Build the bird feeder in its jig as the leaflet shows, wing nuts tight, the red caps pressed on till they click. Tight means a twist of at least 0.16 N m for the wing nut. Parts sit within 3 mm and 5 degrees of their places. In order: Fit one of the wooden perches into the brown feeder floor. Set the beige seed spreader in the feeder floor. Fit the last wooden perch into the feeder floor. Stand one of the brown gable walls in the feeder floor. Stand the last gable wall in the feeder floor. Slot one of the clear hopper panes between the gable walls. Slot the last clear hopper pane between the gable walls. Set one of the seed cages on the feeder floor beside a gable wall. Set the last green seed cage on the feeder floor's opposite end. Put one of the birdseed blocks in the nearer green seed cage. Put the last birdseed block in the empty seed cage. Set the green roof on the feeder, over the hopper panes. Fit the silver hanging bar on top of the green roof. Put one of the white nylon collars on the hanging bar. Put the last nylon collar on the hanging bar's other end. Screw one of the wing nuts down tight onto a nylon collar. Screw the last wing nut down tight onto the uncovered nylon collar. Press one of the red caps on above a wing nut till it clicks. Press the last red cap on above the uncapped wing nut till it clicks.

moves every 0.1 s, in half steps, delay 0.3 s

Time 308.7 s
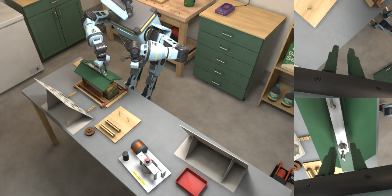C545 R409799616499600500553500585044e380727685 L472779586500600500517500599020e546743596

R500500500500406500500
R500498500500406500500
R500498500500406500500
R500500500500408500500
R500500500500408502500
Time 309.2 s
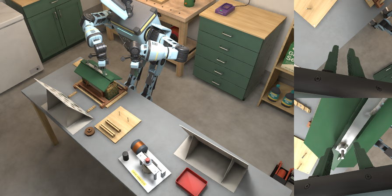C545 R409798616500600500469500595044e377732685 L472779586500600500517500599020e546743596

R500500500500406502500
R500498500500406500500
R500498500500414500500
R500500500500446500500
hold
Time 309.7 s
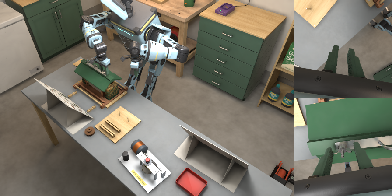C545 R409798616499600500410499544044e375736684 L472779586500600500517500599020e546743596

R500500500500498500500
R500500500500500500462
hold
hold
hold
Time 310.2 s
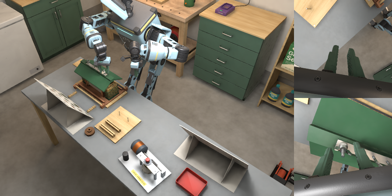C545 R409798616500600500401500512044e375737684 L472779586500600500517500599020e546743596

hold
hold
R500500500500508500500
R500500500500542500500
R500502500500578500500
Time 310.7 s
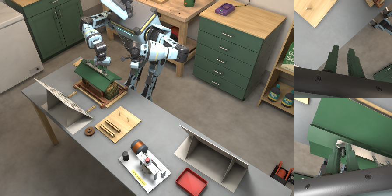C545 R409798616500600500401500512013e375737684 L472779586500600500517500599020e546743596

R500502500500596500500e508482500
R500502500500600500500
R500502500500600500500
R498502500500598500500
R498502500500598500500
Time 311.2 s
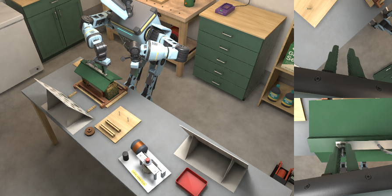C545 R409798616500600500431500573012e376734684 L472779586500600500517500599020e546743596

R498502500500600500500
R498502500500600500500e514478502
R498502502500600500500
R498502502500598500500
R498502502500592500500
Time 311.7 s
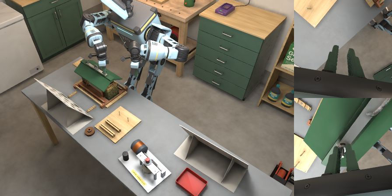C545 R409798615500600500509500600012e379729685 L472779586500600500517500599020e546743596

R498502502500558500500
hold
hold
hold
R498502502502498500532
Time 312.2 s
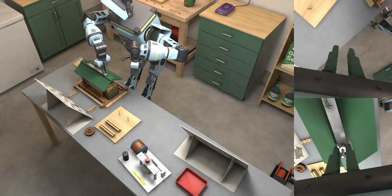C545 R409798615500600500573500568012e381726685 L473779586500600500517500599020e546743596

R498502502502488500500
R500502502500450500500
R500500500500412500500
R500500500500396500500
R500500500500392500500
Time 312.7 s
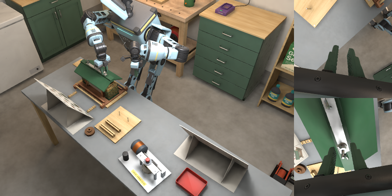C545 R409798616500600501561500579045e380727685 L472779586500600500517500599020e546743596

R500500500500392500500
R500500500500394500500
R500500500500394500500
R500500500498392500500
R500500500500392500500
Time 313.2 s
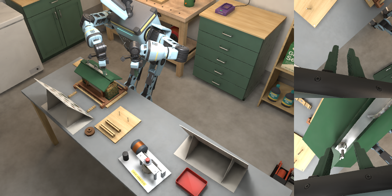C545 R409798616500600501466499594044e377733684 L472779586500600500517500599020e546743596

R500500500500392502500e498508496
R502500500500392500500
R502500500500392500500
R498500500500394500500
R498500500500394500500
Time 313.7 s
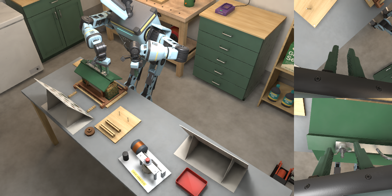C545 R409798616500600501402500520044e375736684 L472779586500600500517500599020e546743596

R500500500500392500500
R500500500500392500500
R500500500500392500500
R500500498500392500500
R500500500500394500500
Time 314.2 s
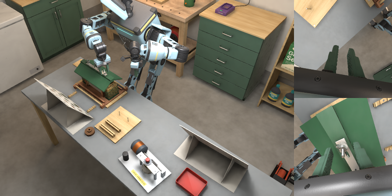C545 R409798616500600501432500427044e374741684 L472779586500600500517500599020e546743596

R502502500500394500500e498504502
R500500500500392500500
R500500500500392500500
R500500500500392500500
R500500500500392500500
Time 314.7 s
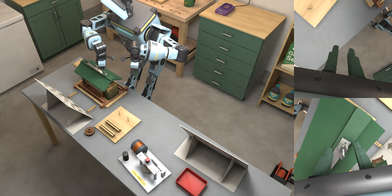C545 R409798616500600500536500407044e373743683 L472779586500600500517500599020e546743596

R500500500500394500500
R500500500500394500500
R500500500500392502500
R500502500500400502500
R500500500500438500500
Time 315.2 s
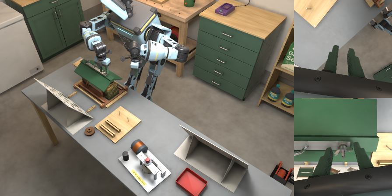C545 R409798616500600500596500472044e373746683 L472779586500600500517500599020e546743596

R500500500500478500500
hold
R502500500500500500462
hold
hold
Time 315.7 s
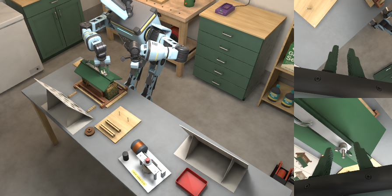C545 R409798616500600501598500520044e373747683 L472779586500600500517500599020e546743596

hold
hold
R500500500
R500500500500508500500
R500500500500546500500
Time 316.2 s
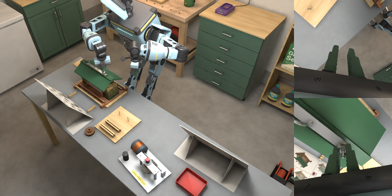C545 R409798616500600501598500520013e373747683 L472779586500600500517500599020e546743596

R500500500500586500500
R500500500500604500500e502488500
R500500500500608500500
R500500500500608500500
R500500500500608500500
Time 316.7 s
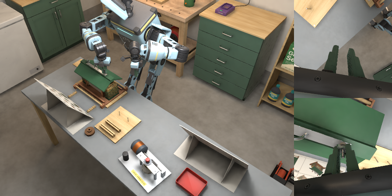C545 R409798616500600501594500466012e373746683 L472779586500600500517500599020e546743596

R500500500500608500500
R500500500500608500500
R500500500500608500500e500486506
R500500500500608500500
R500500502500608500500
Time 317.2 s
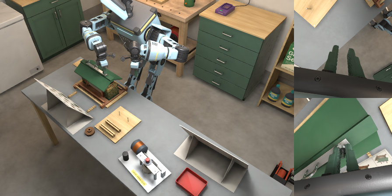C545 R409798615500600501510501401012e373744683 L472779586500600500517500599020e546743596

R500500502500608500500
R500500502500608500500
R500500502500608500500
R500500502500608500500e506482500
R500500502500608500500
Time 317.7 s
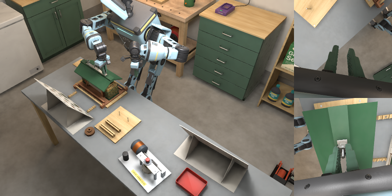C545 R409798615500600500427500432012e374741684 L472779586500600500517500599020e546743596

R500502502500608500500
R500502502500606500500
R500502502500608500500
R500502502500608500500
R500502502500608500500
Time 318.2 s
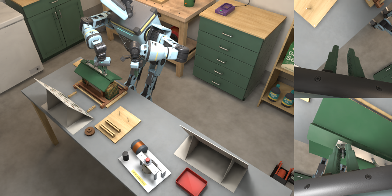C545 R409798615500600500404500527012e375737684 L472779586500600500517500599020e546743596

R500502502500608500500e508480504
R500502502500608500500
R500502502500608500500
R500502502500608500500
R500502502500606500500
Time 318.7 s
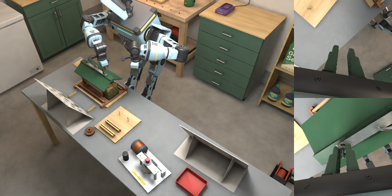C545 R409798615500600500473500596012e377732684 L472779586500600500517500599020e546743596

R500502502500606500500
R500502502500600498500
R500502500500564498500
hold
hold
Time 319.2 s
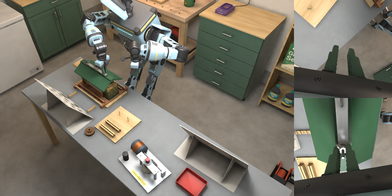C545 R409798616500600500566500575012e380727685 L472779586500600500517500599020e546743596

hold
R500502500500498500532
R500502500500488500500
R500502500500450500500e498504498
R500500500500412500500
R500498500500396500500
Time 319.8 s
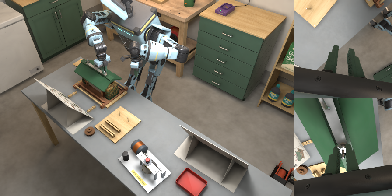C545 R409799616500600500571500570026e380727685 L472779586500600500517500599020e546743596

R500500500500394500500
R500500500500392500500
R500500500500392502500
R500500500500394502500
R500500500500394500500
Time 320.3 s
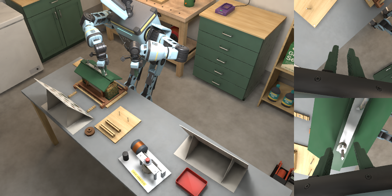C545 R409799616500600500496500600044e377732685 L472779586500600500517500599020e546743596

R500500500500392500500
R500500500500392500500
R500500500500392500500
R500500498500394500500
R500502500500394500500
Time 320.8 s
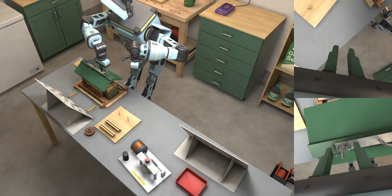C545 R409798616500600500413500549044e375737684 L472779586500600500517500599020e546743596

R500500500500392500500e496506502
R500500500500392500500
R500500500500394500500
R500500500500394500500
R500500500500392500500
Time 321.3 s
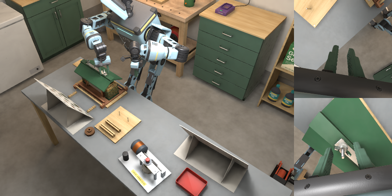C545 R409798616500600500413500451044e374740684 L472779586500600500517500599020e546743596

R502500500500392500500
R500500500500394500500
R500500500500392500500
R500502500500392500500
R500500500500392500500
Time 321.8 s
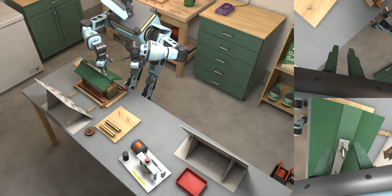C545 R409799616500600500496500400044e373744683 L472779586500600500517500599020e546743596

R500500500500394500500
R500500500500394500500
R500500500500392500500
R500500500500392502500e502500498
R500500500500400502500
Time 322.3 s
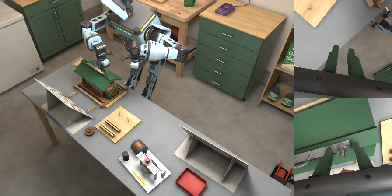C545 R409799616500600501583500444044e373746683 L472779586500600500517500599020e546743596

R500500500500438500500
R500500500500478500500
hold
R500500500500500500462
hold
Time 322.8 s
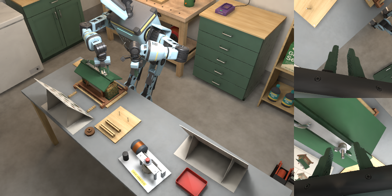C545 R409799616500600501598500519044e373747683 L472779586500600500517500599020e546743596

hold
hold
hold
hold
R500500500500508500500
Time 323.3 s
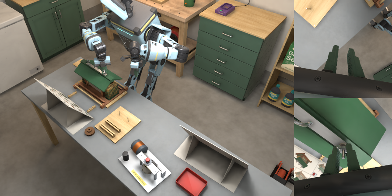C545 R409799616500600501598500519013e373747683 L472779586500600500517500599020e546743596

R500500500500546500500
R500500500500586500500
R500500500500604500500
R500500500500606500500
R500500500500608500500
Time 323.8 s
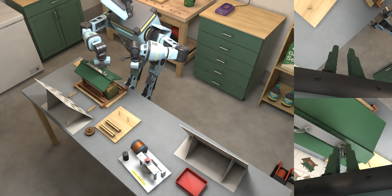C545 R409799616500600501599500486012e373747683 L472779586500600500517500599020e546743596

R500500500500608500500e500488504
R500500500500608500500
R500500500500608500500
R500500500500608500500
R498500500500608500500
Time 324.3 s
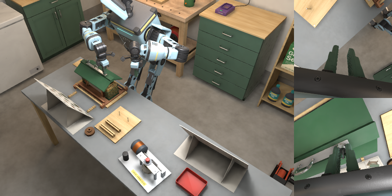C545 R409799616500600501530501405012e373744683 L472779586500600500517500599020e546743596

R498500502500608500500
R498500502500608500500e502484502
R500500502500606500500
R500500502500606500500
R500500502500608500500
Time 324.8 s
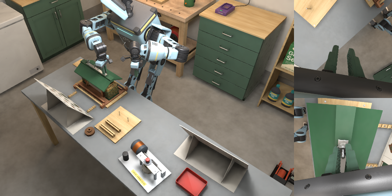C545 R409799615500600500442500418012e373742684 L472779586500600500517500599020e546743596

R500500502500608500500
R500502502500608500500
R500502502500608500500e508480500
R500502502500608500500
R500502502500606500500
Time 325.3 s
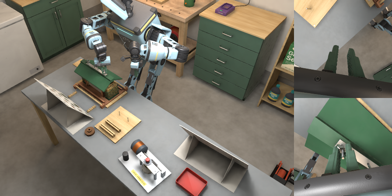C545 R409799615500600500400500506012e374739684 L472779586500600500517500599020e546743596

R500502502500606500500
R500502502500608498500
R500502502500608498500
R500502502502608500500
R500502502502606500500
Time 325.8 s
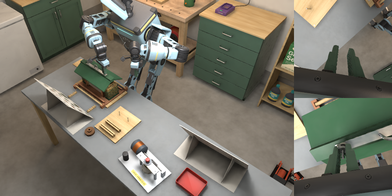C545 R409799615500600500453500588012e376734684 L472779586500600500517500599020e546743596

R500502502500606500500
R500502502500608500500e516474502
R500502500500600500500
R500502500500562500500
R500502500500522500500
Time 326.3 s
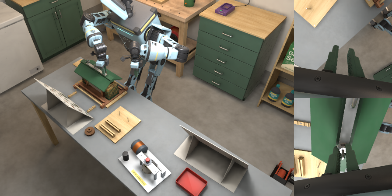C545 R409799616500600500551500586012e379729685 L472779586500600500517500599020e546743596

hold
hold
R500502500500496500532
R500502500500488500500
R500502500500452500500
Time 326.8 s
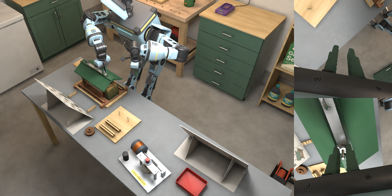C545 R409799616500600500573500569012e380727685 L472779586500600500517500599020e546743596

R500500500500412500500
R500500500500394500500
R500498500500392500500
R500498500500394500500
R500500500500394500500
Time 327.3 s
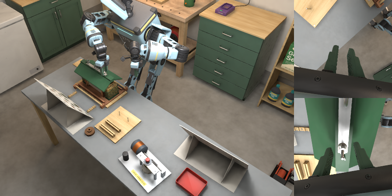C545 R409799616500600500525500597044e378730685 L472779586500600500517500599020e546743596

R500500500500392502500
R500500500500392500500
R500500500500392500500
R500502498500394500500
R500500500500394500500
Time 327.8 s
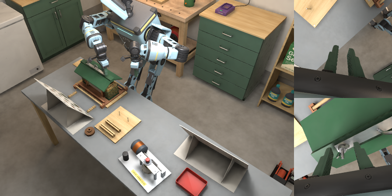C545 R409799616500600501430499572044e375735684 L472779586500600500517500599020e546743596

R500500500500392500500
R500500500500392500500
R500500500500392500500e496506502
R500500500500392500500
R500500500500394500500
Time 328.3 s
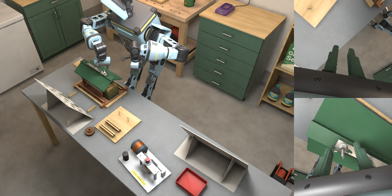C545 R409799616500600501402500479044e374740684 L472779586500600500517500599020e546743596

R500500500500394500500
R500502500500392500500
R500500500500392500500
R500500500500392500500
R500500500500394500500
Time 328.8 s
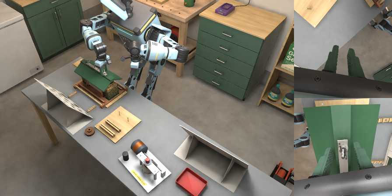C545 R409799616500600501467500406044e373743683 L472779586500600500517500599020e546744596

R500500500500394500500
R500500500500392500500e500502500
R500500500500392500500
R500500500500394500500
R500502500500394500500
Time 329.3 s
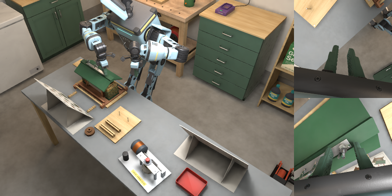C545 R409799616500600501563500422044e373745683 L472779586500600500517500599020e546743596

R500500500500392500500
R500500500500400500500
R500500500500438502500
R500500500500478502500
hold
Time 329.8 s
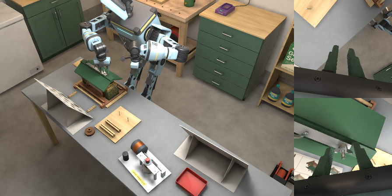C545 R409799616500600501599500516044e372747683 L472779586500600500517500599020e546743596

R500500500500500500462
hold
hold
hold
hold
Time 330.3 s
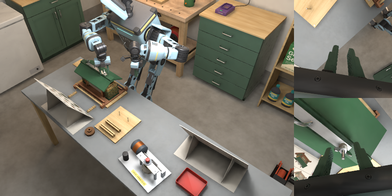C545 R409799616499600501598500521031e373748683 L472779586500600500517500599020e546743596

hold
R500500500500508500500
R500500500500546500500
R500500500500586500500
R500500500500602500500
